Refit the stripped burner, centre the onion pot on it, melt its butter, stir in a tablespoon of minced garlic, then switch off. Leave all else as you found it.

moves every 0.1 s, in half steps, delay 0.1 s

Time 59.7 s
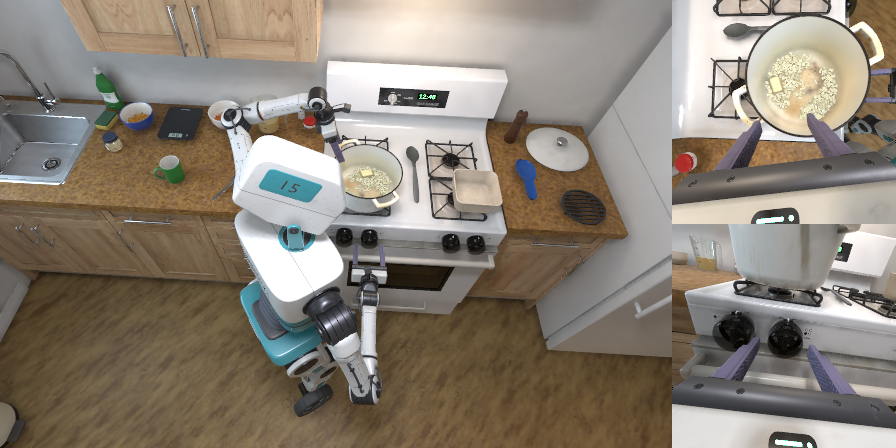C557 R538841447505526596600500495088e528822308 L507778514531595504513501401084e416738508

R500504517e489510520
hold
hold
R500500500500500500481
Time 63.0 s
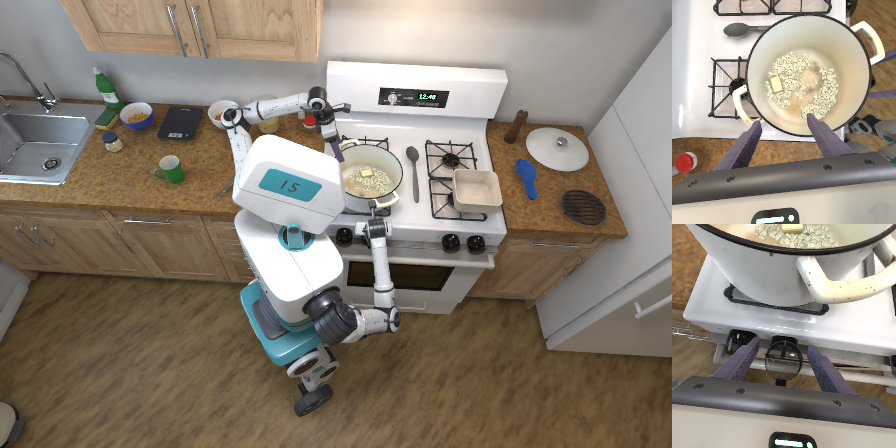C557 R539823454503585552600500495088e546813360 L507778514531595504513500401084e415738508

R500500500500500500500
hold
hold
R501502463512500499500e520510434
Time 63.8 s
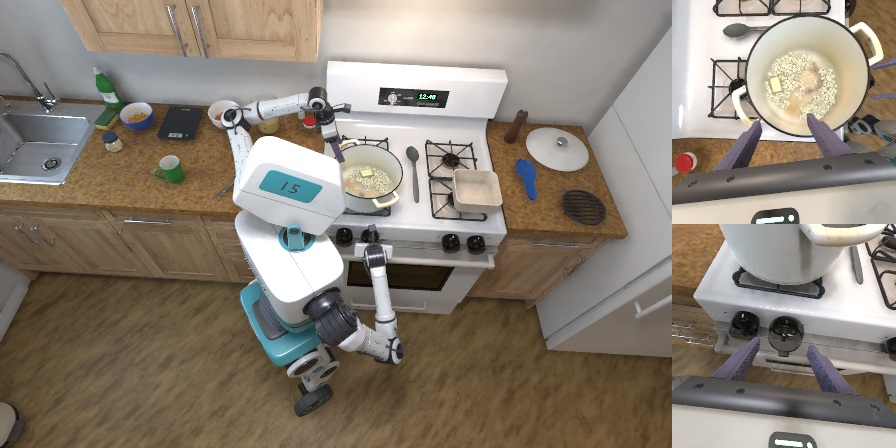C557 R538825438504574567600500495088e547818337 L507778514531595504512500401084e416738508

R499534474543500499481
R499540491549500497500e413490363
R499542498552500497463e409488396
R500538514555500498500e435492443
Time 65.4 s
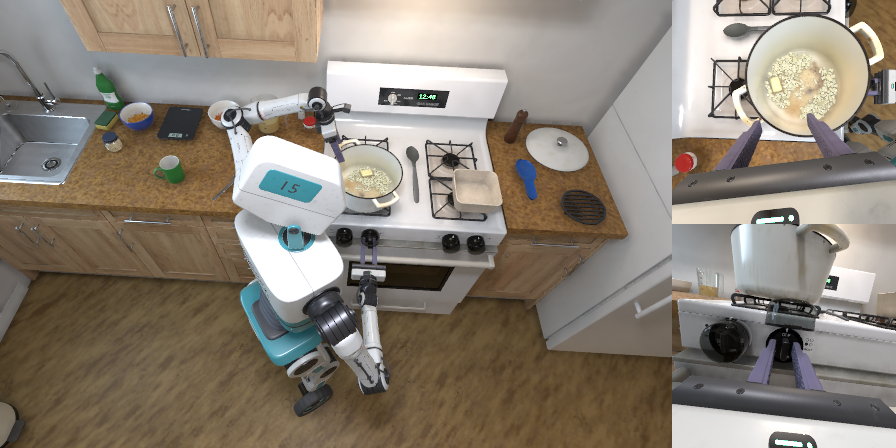C557 R539841455505500600600500495030e536821315 L507778514531595504513501401084e416738508

hold
hold
hold
hold
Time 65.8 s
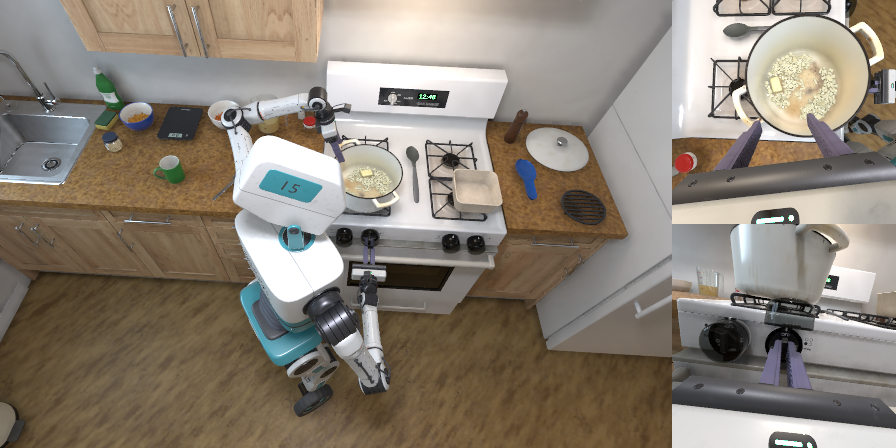C557 R539841455504500600600500496011e536821315 L507778514531595504513500401084e416738508

R497500500500500476500
R497500500499500450500
R497500500499500440500e492502499
R497500500499500440500e497500500
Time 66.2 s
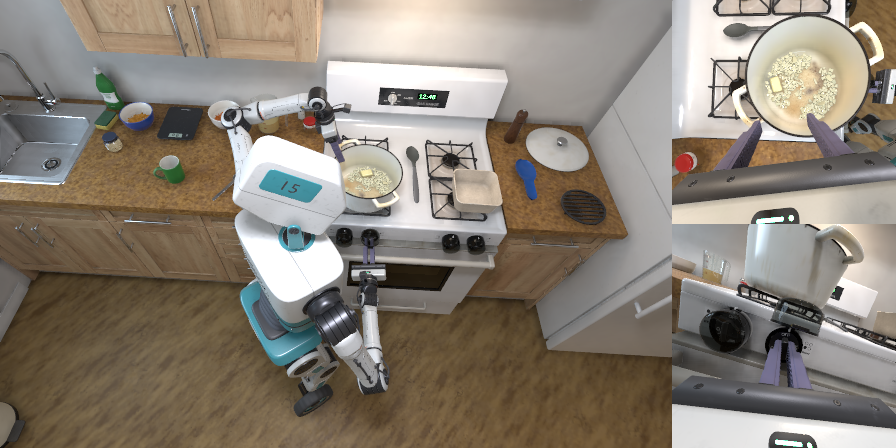C557 R539841455504500600597476496011e535822315 L507778514531595504513500401084e416738508

R497500500499500440500e497502500
R497500500499500440500e497502500
R497498500499500440500e500500500
R497498500497500441500
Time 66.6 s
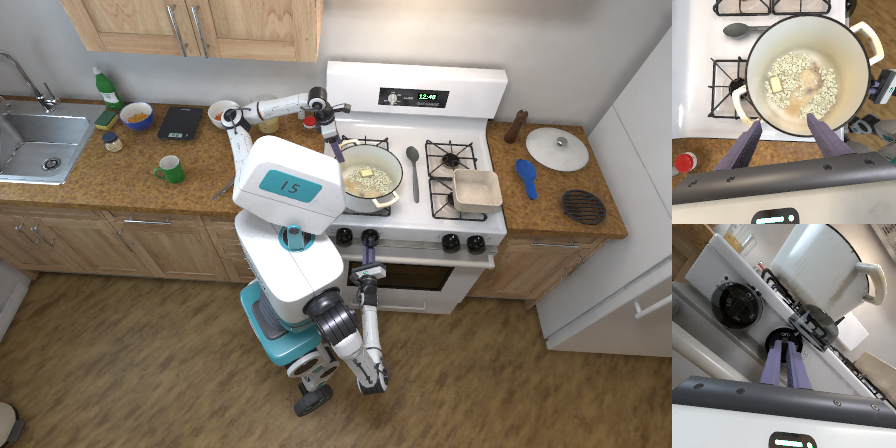C557 R539841455504500600577436497011e535822315 L507778514531595504513500401084e416738508

R497498500497500441500e497500500
R500498500499500440500
R500498500498500438500e500500500
R500498500497500441500
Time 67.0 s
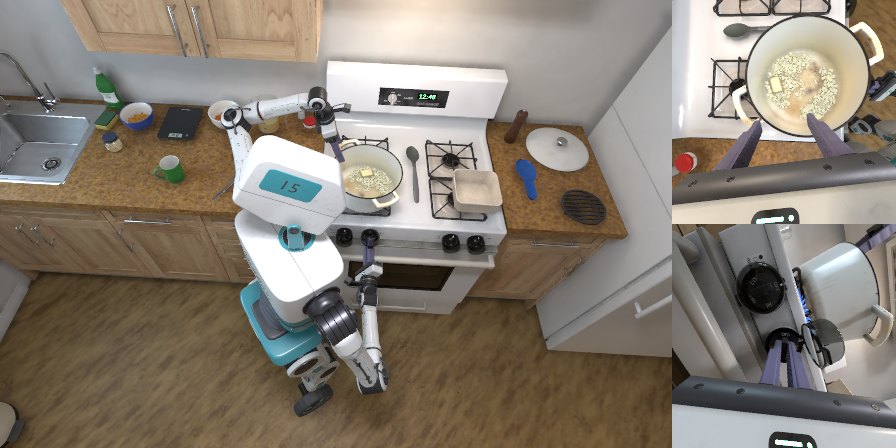C557 R539841455505500600541409498011e534822315 L507778514531595504513501401084e416738508

R500498500497500441500e500500500
R500498500497500443519
R500498500497500465500
R500498500499500488500
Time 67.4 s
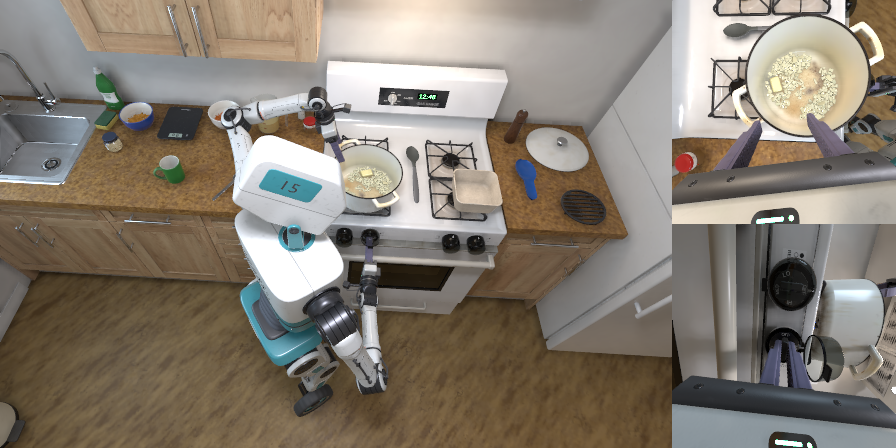C557 R539841455505500600500400500011e534822315 L507778514531595504513500401084e416738508

hold
hold
hold
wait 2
R498500462
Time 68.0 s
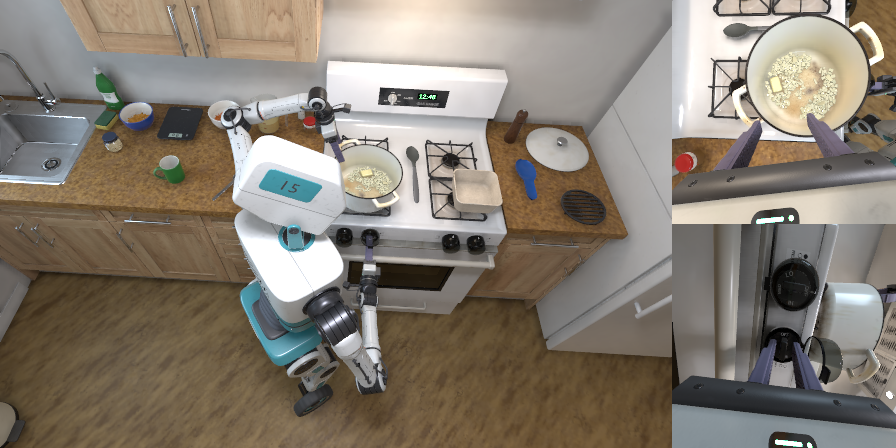C557 R539841455505500600498400500030e534822315 L507778514531595504513500401084e416738508

R495500427501500504500
R497496426500500517500
R497490443498502531500
R500488458497502544500
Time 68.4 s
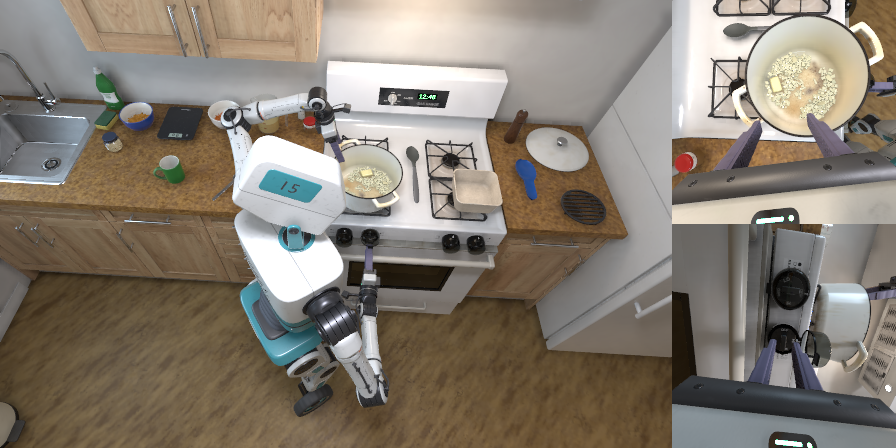C557 R538841443505501600504400500030e534818304 L507778514531595504513500401084e415738508

R500490468495502552500
R499488471495504555500
R498488472496504557500
R499486474496504557500
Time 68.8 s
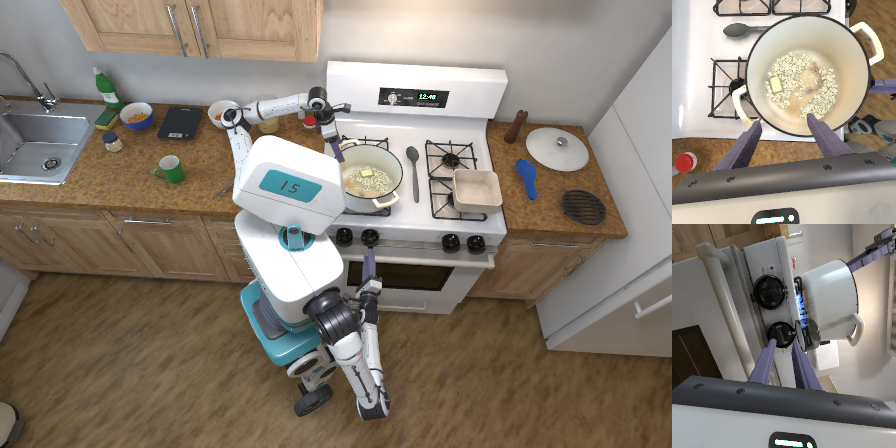C557 R538838436506505600536407503030e533814296 L507778514531595504513500401084e415738508

R500486476497502551500
R498492484499502533500
hold
hold
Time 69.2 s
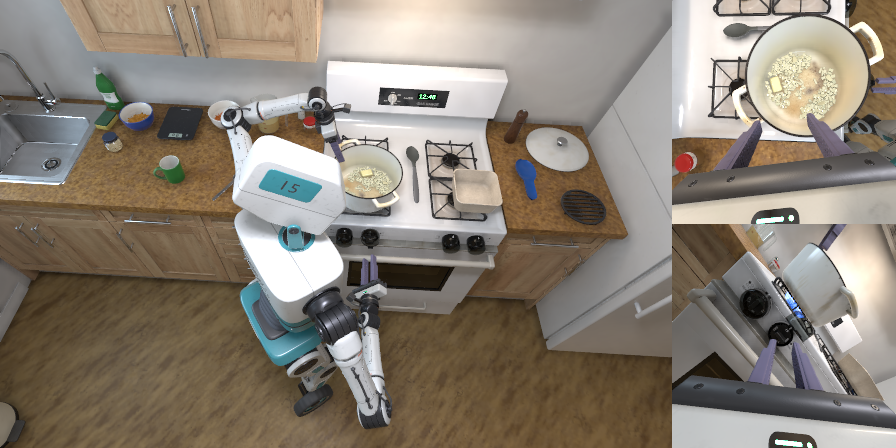C557 R538836430505511599571429504030e534810290 L507778514531595504513500401084e415738508

hold
R509460499495498511510
R517422496492496523520
R520412491490496527500
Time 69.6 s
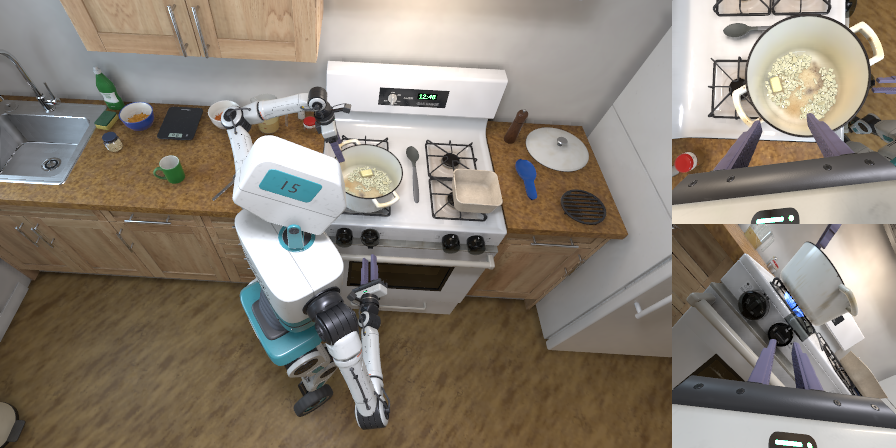C557 R539832430504512599574433505030e530811289 L507778514531595504513500401084e415738508

R523414491490498527517
R523414491490498527500
R523412491490498527510
R521410492490498527500
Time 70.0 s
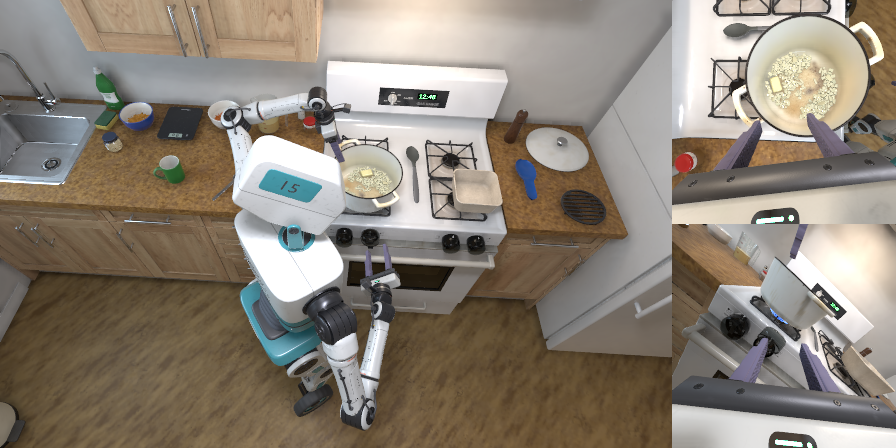C557 R543813428498520598586450512059e523815291 L507778514531595504513500401084e415738508

R520412493490498527510
R520412493488498528500
R521412492488498528510
R520412491490498527500
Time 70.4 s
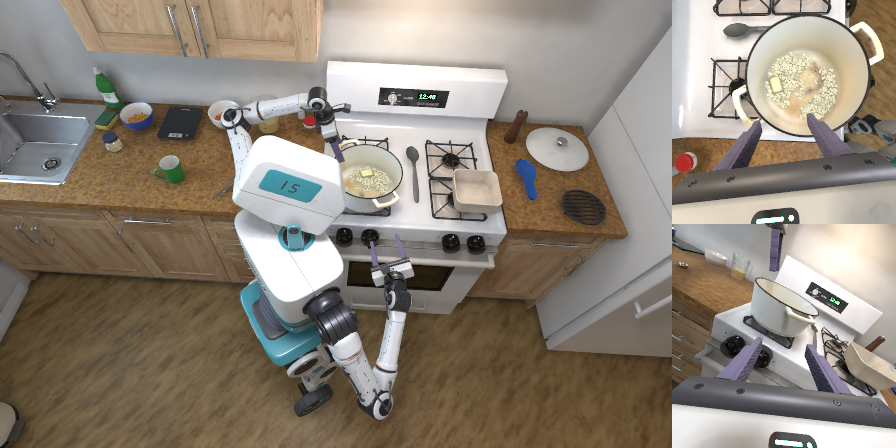C557 R548793426492528596594470517079e538813299 L507778514531595504513501401084e416738508

R520412491490496527510
R521410492490496527500
R520416493491498526500
R511448495496500515500
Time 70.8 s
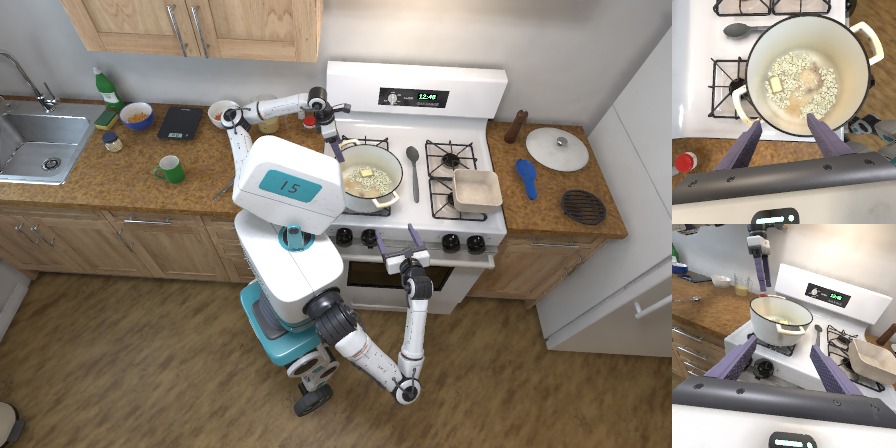C557 R553773424483534593598492521099e557804309 L507778514531595504513501401084e415738508

R503482498
R500498500500500500500
hold
hold
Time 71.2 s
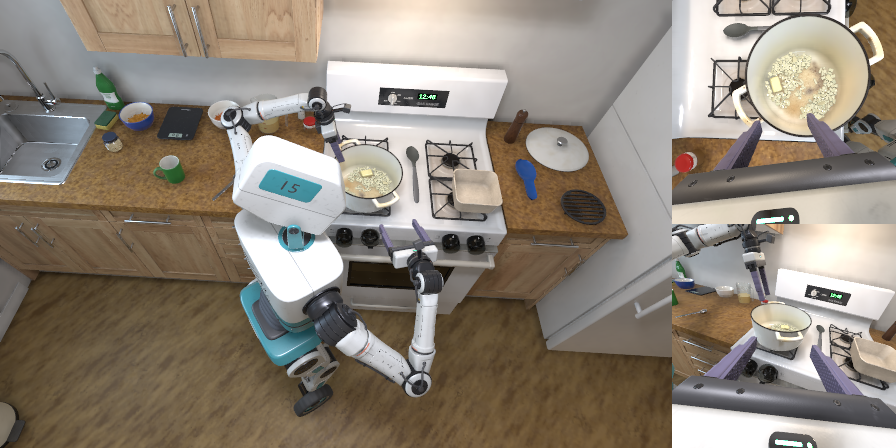C557 R554766423480534592598500521099e563799312 L507778514531595504513501401084e416738508

hold
hold
B498500497
B491500490
R500500500 B480500479
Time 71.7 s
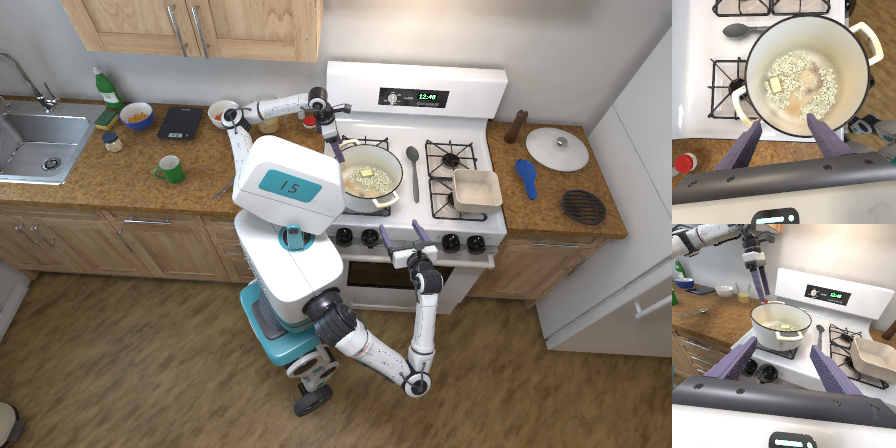C557 R554766423481535592598500521099e562799311 L508778514531595504512500401084e416738508

R498498497 B469501468
B461502458
L500498497 B453502450
R502500499 L502500499 B446503442
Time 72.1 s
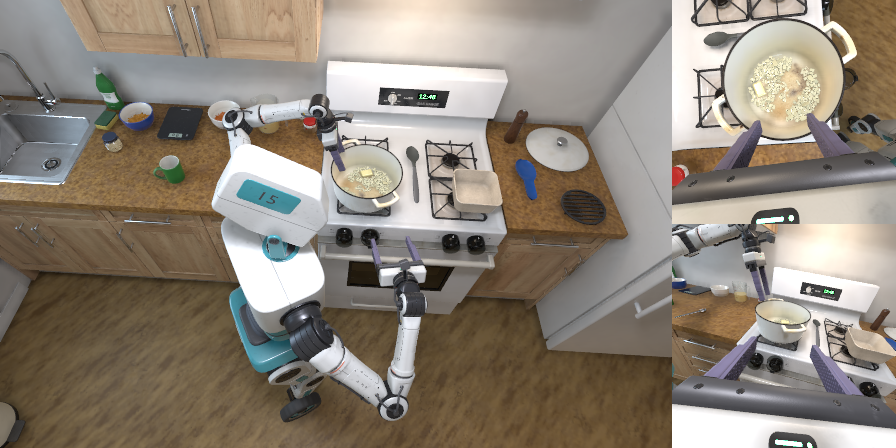C557 R545766405491535593600500510099e545799296 L509778500531595501501500400084e417738506

B441503436
B437504432
R497500500 L500500500 B435504430
B435505429
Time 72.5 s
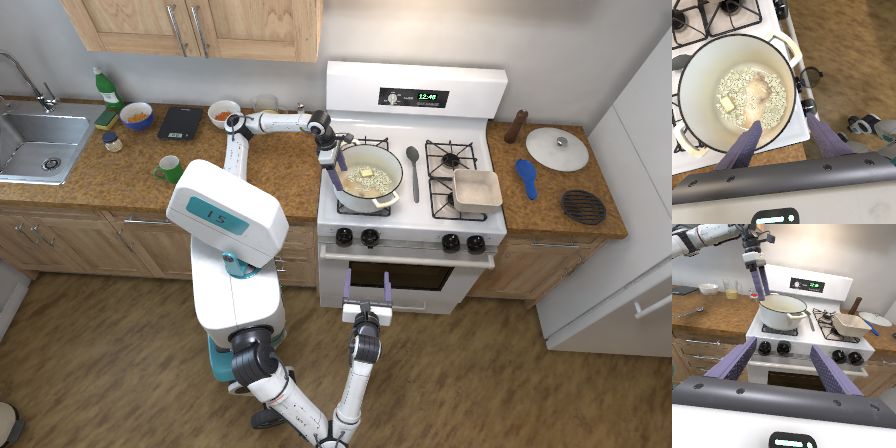C557 R525766375510534593599500489099e504799270 L509778476530595495481500402084e420738500

B436504430
B438504433
B442504438
B448503444
